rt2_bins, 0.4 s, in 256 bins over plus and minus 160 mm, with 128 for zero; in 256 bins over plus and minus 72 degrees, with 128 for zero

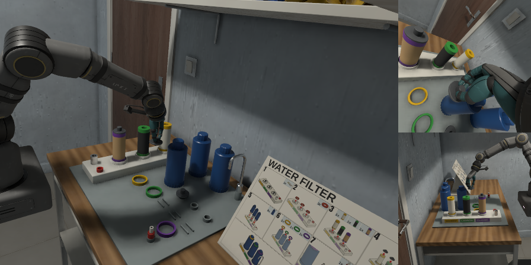R 525 -58 201, 1 0 -100, 77 64 0, 11, tips 13 28 104, 20 52 104, 6 52 105. Base. Camera 66 -805 608, 61 69 -39, 78 -62 12

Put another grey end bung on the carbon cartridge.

0 144 198 147 128 128 128 255 127 125 130 128 129 129 129 129 129 128 128 128
